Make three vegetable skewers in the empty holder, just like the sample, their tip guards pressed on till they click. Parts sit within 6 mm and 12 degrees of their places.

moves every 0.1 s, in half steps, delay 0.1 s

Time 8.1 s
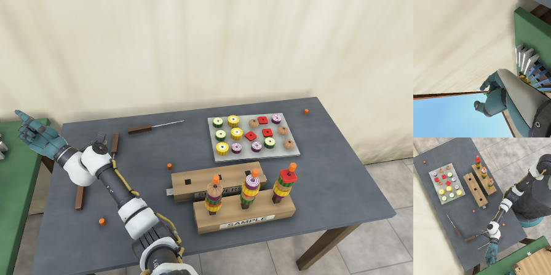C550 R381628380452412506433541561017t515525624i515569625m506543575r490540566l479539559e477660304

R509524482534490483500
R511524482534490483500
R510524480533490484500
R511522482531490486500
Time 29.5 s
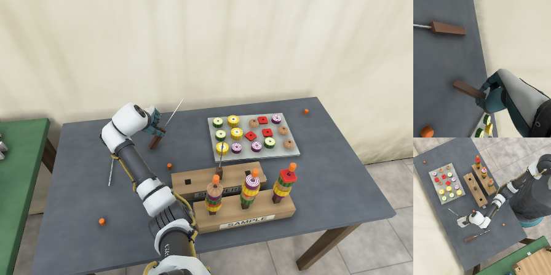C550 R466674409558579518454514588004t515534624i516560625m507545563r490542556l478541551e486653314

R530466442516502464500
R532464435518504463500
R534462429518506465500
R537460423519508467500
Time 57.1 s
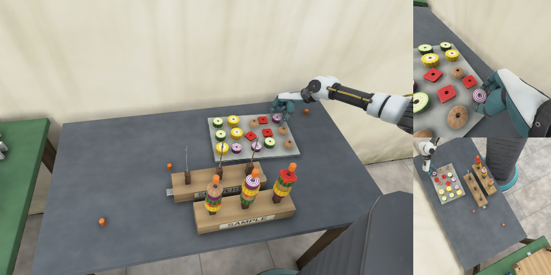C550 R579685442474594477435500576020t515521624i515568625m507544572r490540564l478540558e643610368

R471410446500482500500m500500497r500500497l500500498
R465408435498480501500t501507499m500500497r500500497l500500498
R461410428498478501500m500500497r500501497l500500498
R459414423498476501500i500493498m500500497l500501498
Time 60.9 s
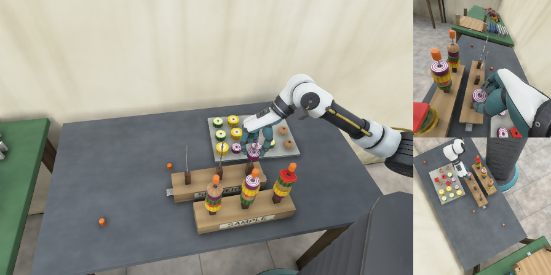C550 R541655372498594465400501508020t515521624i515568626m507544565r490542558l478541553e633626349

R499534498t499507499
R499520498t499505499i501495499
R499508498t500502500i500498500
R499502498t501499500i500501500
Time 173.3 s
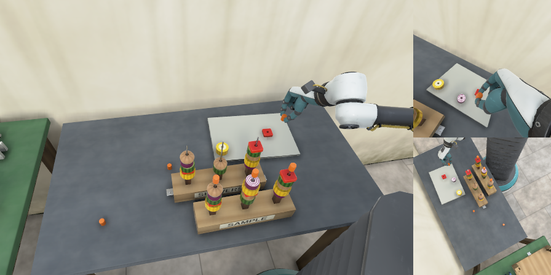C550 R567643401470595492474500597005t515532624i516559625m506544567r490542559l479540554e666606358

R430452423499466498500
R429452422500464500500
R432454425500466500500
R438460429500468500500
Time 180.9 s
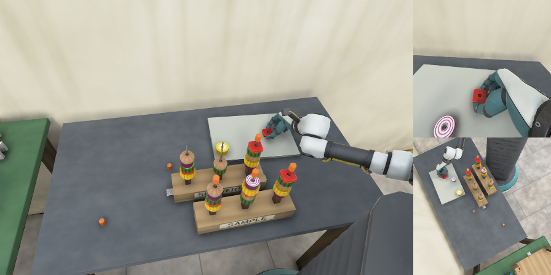C550 R568687424449586507514500599023t515520625i515572625m507544575r490540566l479539559e645628340

Rt500505500i500495500
R499502498t499503499i500497499
R499502498500502500500t500507498i501493498m500500498r500500498l500500499
Rt500511497i501489497m500500497r500500497l500500497
Rt500512498i501489498m500500497
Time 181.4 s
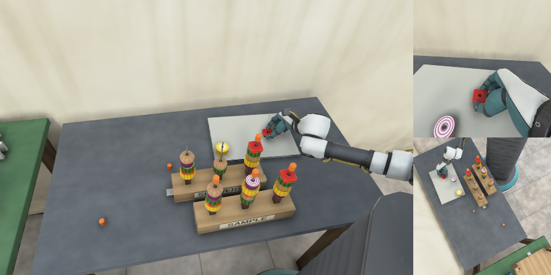C550 R568687424449586507514500599020t516522624i515570625m507544574r490540566l479539559e645628340

Rm500500497r500500497l501500497
R499490496500498500500t499509498i501491498m500500497r500500497
R496474493500496500500t499508498i501492498m500500497r500500497l501501498
R488448487500488500500t500504499i501496499m500500497r500500497l500500498
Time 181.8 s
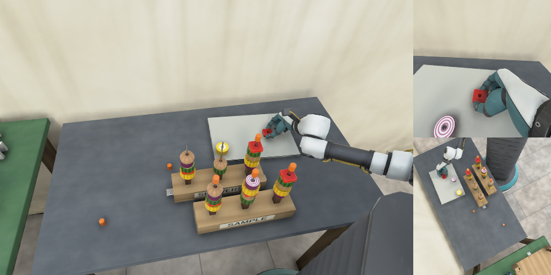C550 R568687424449586507514500599018t516523624i515569625m507544570r490540562l479540556e645628340

R476428476500478500500t500503500i500497500m500500497l500501498
R466418465500468500500r500501499
R462420458500464500500m499500500l500500501
R459424456500460500500t501504499m500500501
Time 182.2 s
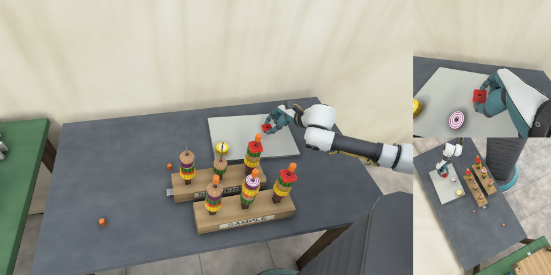C550 R564674419448586500500500600020t515522624i515570626m507544566r490540559l479541553e651624343

R457430457500460500500
R455436457500460500500
R455438456500460500500
R457440455500460500500
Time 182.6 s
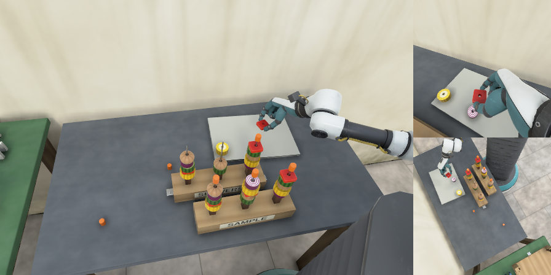C550 R556660410450586486473500596020t516522624i515570626m507544567r490541560l479540554e655620349

R457444457498460501500
R457448457498460501500
R455448457500460500500
R457452455500462500500t500506500i501494499
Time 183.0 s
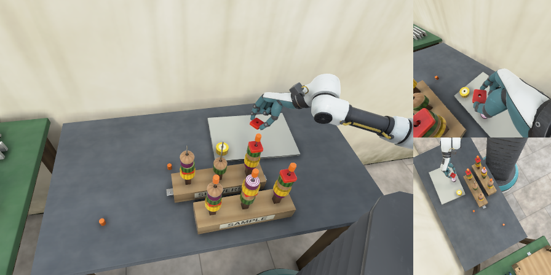C550 R547649401456585472446500584020t516522624i515570626m507544567r490541560l479540554e653617355

R455454456500462500500t500507499i501493498
R455456456500460500500t500506499
R457460455500460500500i501494499m500500499r499501500l500500499
R457462457500460500500t500507499i501494499r499501499
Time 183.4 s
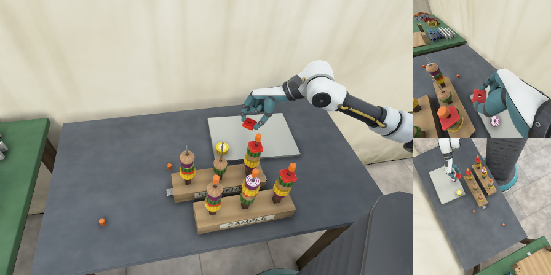C550 R538640391466586462425500566019t516522624i515569625m507544567r490541560l479540554e644618358

R455464456497462499500t500505499i501496499
R454464454499462498500m500500501r500500501l501500500
R456468453500460500500l501500501
R457472455500460500500
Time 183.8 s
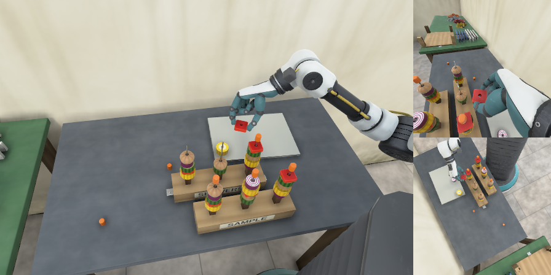C550 R530633382478586453410501543019t516522624i515569625m507544566r490542559l478540554e629621358

R457474455500462500500
R457478455500464500500
R460484458500466500500
R468492464500470500500
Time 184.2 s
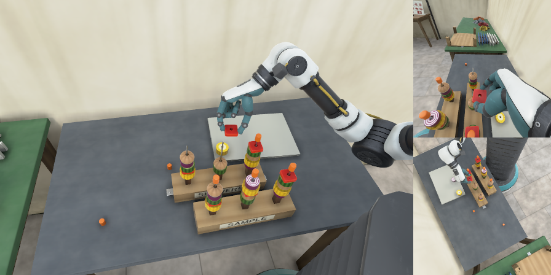C550 R521628373492586449401501517019t516522624i515570625m507544567r490541560l479540554e611621355

R480498475500480500500
R489502485500488500500
hold
hold
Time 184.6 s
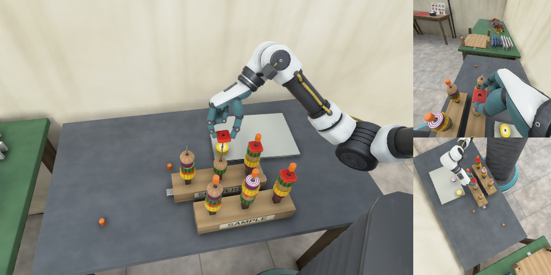C550 R516628368500585448400501501019t516522624i515570625m507544567r490541560l479540554e600621352

hold
hold
hold
R501496496
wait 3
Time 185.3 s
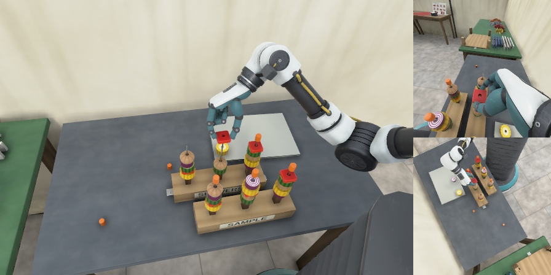C550 R516628368500586448400501500019t516522624i515570625m507544567r490541560l479540554e600621352

R501502497501502502500
R503506497503506501500
R504510499
R503510497502504499500
R501514497500504500500
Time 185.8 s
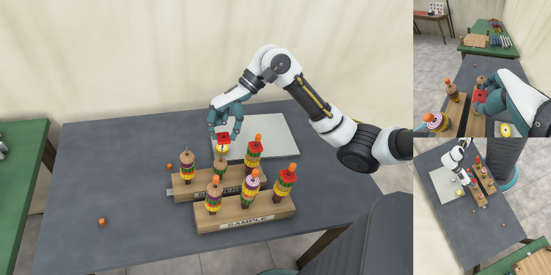C550 R517630368499586449400500503019t516522624i515570625m507544567r490541560l479540554e601622351

R501518496
R501524497
R501532497
R501550497
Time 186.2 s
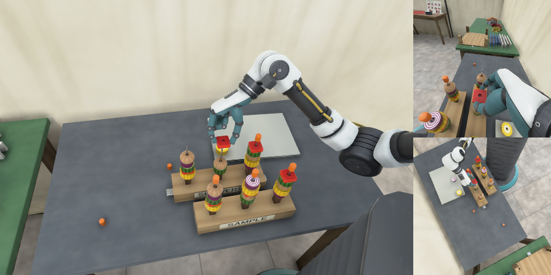C550 R517634368498586449400500505019t516522624i515570625m507544567r490541560l479540554e603623350

R501566497
R501568497
R501560497
R501542497
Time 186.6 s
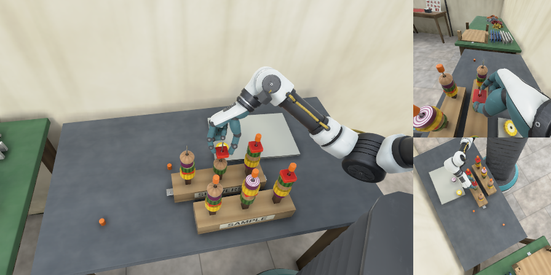C550 R517647368498586449400500505019t516522624i515570625m507544567r490541560l479540554e604625347

R501526497t500504500i500497500
R499510496t500501500i500499500
Rt500499500i500501500
R501498497t500497500i500503500
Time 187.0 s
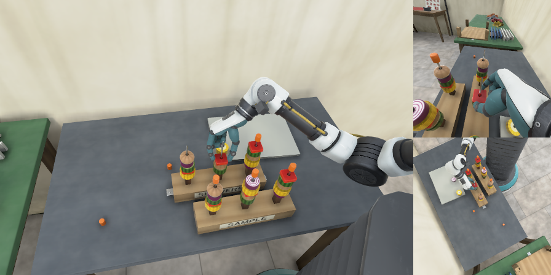C550 R517654368498586449400500505020t516522624i515570625m507544567r490541560l479540554e605626345

Rt500495500i500505500
Rt500486500i500514500m500500503r500500502l500500502
Rm500500505l500499503
Ri500509500m500500505r500500502l500498503
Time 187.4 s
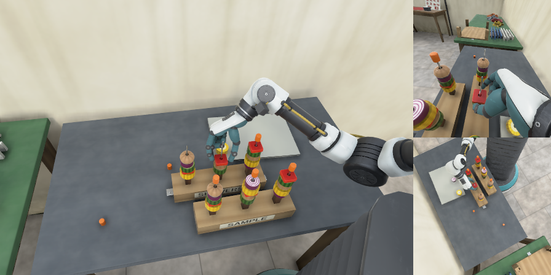C550 R517654368498586449400500505030t515516625i515577625m507544568r490541561l479540555e605626345

Rt500497500r500500502l501499503
R500488506m499500502r500500502
R502476520500504500500r500500502
R506486544500514500500m500500501
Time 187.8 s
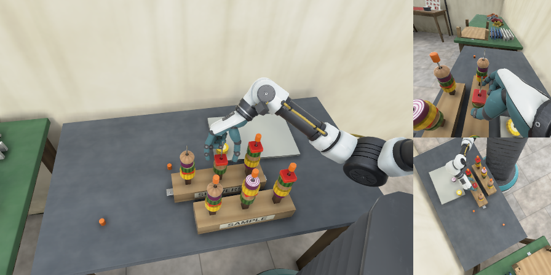C550 R517654368498586449400500505043t515507625i515586625m506544573r490541564l479539559e605626345

R512508563500524500500t500501500i500498500r500499502
R515534575500534500500t500502500i500497500r500499501
R515550575500538500500t499500500i500499500r500499501
R516562572500538500500t500501500i500498500
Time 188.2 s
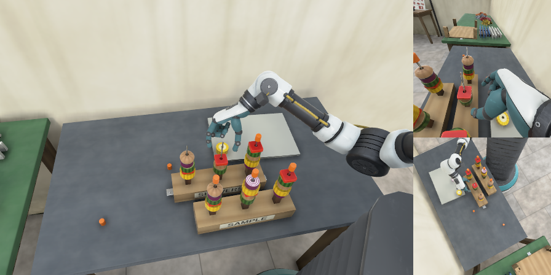C550 R519655381490586450402500520042t515508625i515584625m506544574r490541566l479539559e609624351

R513566569501538502500t500506500i500494500m500500499r500500499l500500499
R513570563503538501500t500499500i500499500m499500500r500500501l500500501
R514570557502536499500t500504500i500496500r500500499l500501500
R511560541502526499500t500500499i500503500m500500501r500500501l500500501
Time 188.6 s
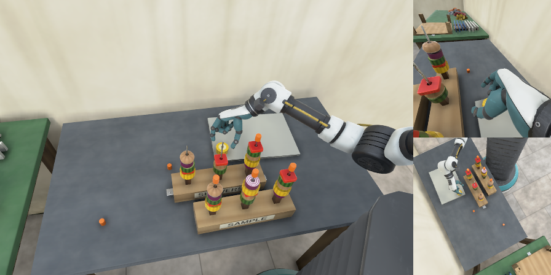C550 R521667394478585453409500542037t515511625i515580625m506544574r490540566l479539559e613624353

R505544523502516499500t500501500i500502500
R501524510
hold
hold
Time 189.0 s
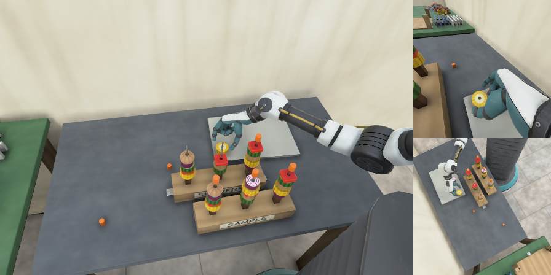C550 R522679402471586457418500557037t515511624i515582626m506544574r490540567l479539560e611624352

R501496496
hold
hold
R501508497
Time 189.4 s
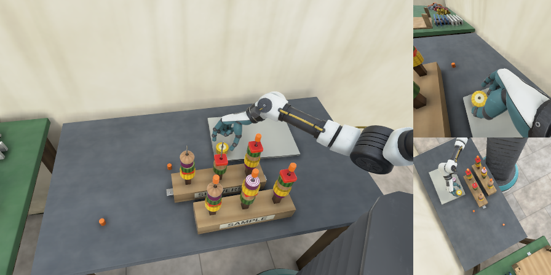C550 R522679402471586458418500557037t515511625i515582625m506544574r490540567l479539560e611624352

R501520496
R501524496498500501500
R499520498t500504500i500495500
R500516500
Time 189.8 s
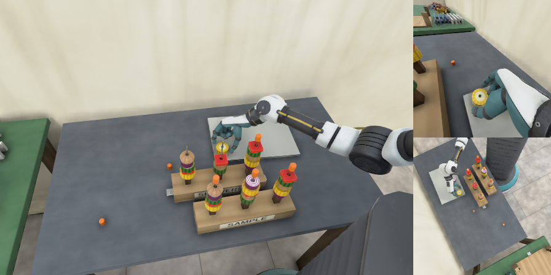C550 R522683402471586457418500557037t515511625i515583625m506544574r490540567l479539560e610623352

R501514497t500504500i500495500
Rt500504500i500495500
Ri500495500
Rt500504500i500495500
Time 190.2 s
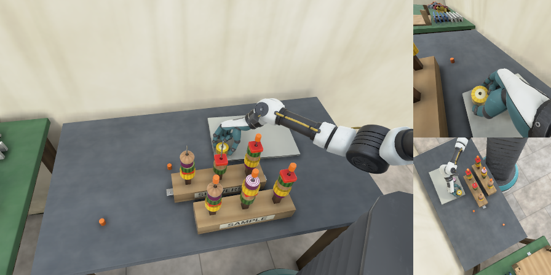C550 R522686402471585457418501557030t515515625i515577626m506544574r490540567l479539560e608623352

Rt500501500i500499500
Rt500505499i500495499m500500499r500500499l500500499
R499488496t501510498i501491498m500500497r500500497l501500497
R496470495
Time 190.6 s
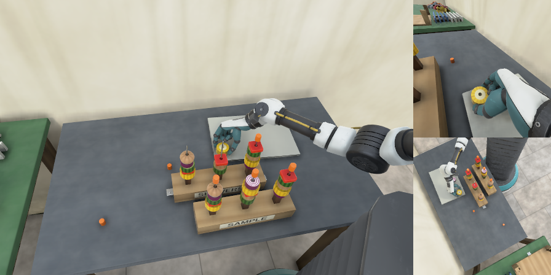C550 R522686402471585457418500557027t515517625i515574625m506544574r490540566l479539559e608623352

R491444490499496503500i501491499m500500497r500500497l501501497
R484420482497492503500t500508499m500500497r500500497l501500497
R476402472497488503500t500507499i500492499m500500497r500500497
R470396465495484504500m500500497r500500497l500500498
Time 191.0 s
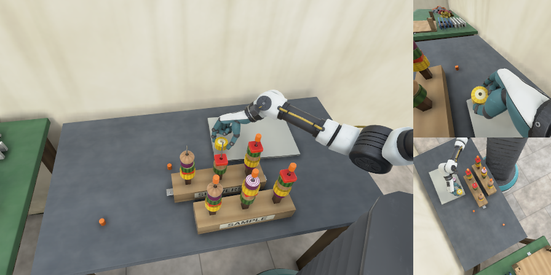C550 R520674400471584455416500554026t515518624i515574626m506544570r490540562l479539555e610623352

R468396460495482504500i501492499m500500497r500500497l500501498
R471394455495480504500m500500497r500501498
R476396449497478503500l500501499
R481398445497476503500i501493499m500501498l500501499
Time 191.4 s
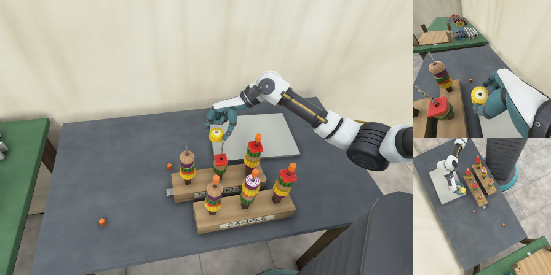C550 R514653391476583449409499542026t515518624i515574626m506544566r490540559l479540553e609622354

R487400439498474501500m500501499r499501499
R494404435500472500500
R506414431504470499500
R517430428507470496500
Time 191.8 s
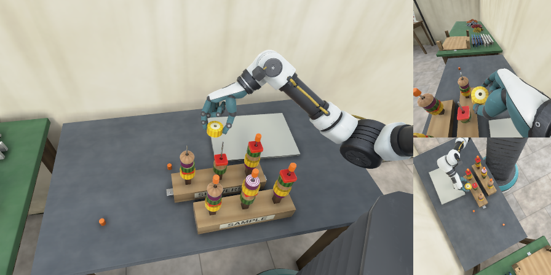C550 R512636381483582445404499527027t515518624i515574626m506545565r490541558l479541552e604621354

R522456437507474496500
R520484456505482496500
R516502476503490497500
R507504489
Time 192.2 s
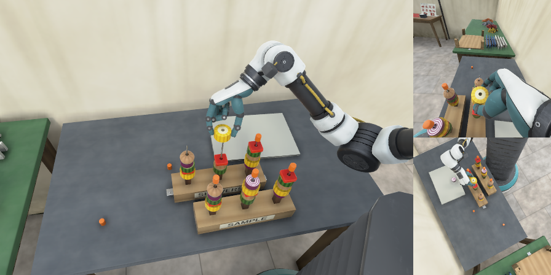C550 R516627369495585448401500510027t515518624i515574626m506545565r490541558l479541552e602621352

R503500495500498500500
hold
hold
R499504496
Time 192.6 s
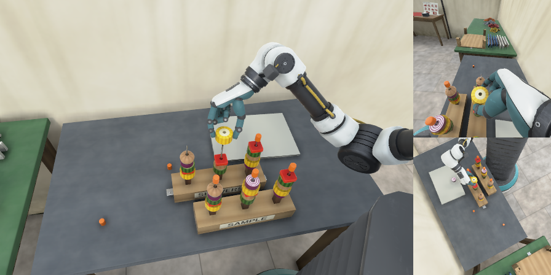C550 R517627368497585448400501508027t515518624i515574626m506545565r490541558l479541552e602622352

R499512496503500501500t501506500r500501500
R501518496
R501520497
R501522497
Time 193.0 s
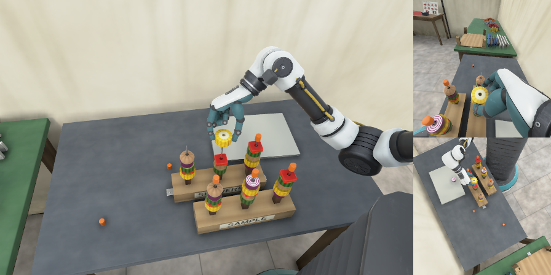C550 R517631367496586449400500508027t515517625i515573626m506545565r490542558l479541552e602623350

R501526497
R501540497
R501554497
R501560496
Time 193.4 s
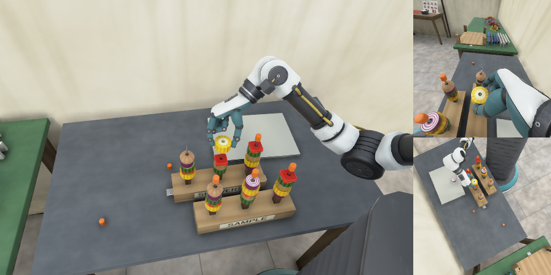C550 R517638368496586449400500508027t515517625i515573626m506545565r490542558l479541552e604624349

R501556496
R501542497
R502526499t501505499i500495499
R499510498t500502500i500498500
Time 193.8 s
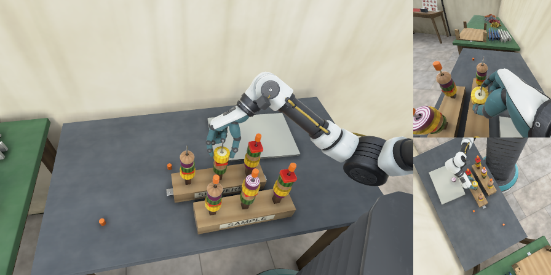C550 R517649367496586449400500508027t515517625i515573626m506545565r490542558l479541552e605626345

R499502498t500499500i500501500
Rt500497500i500503500
Rt500495500i500505500
Rt500489500i500512500m500499504r500500502l500498502
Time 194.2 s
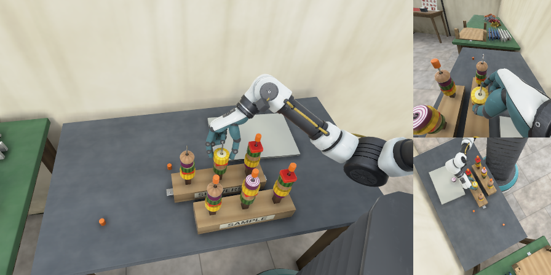C550 R517650368496586449400500508030t515515625i515576626m506545565r490542558l479541552e605626345

Rt500492500i500510500m500500506r500500504l501498503
Rt500496500m500500506r500500504l500499505
Rm500500505r500501503
R501488502m500499504r500500502l500500503
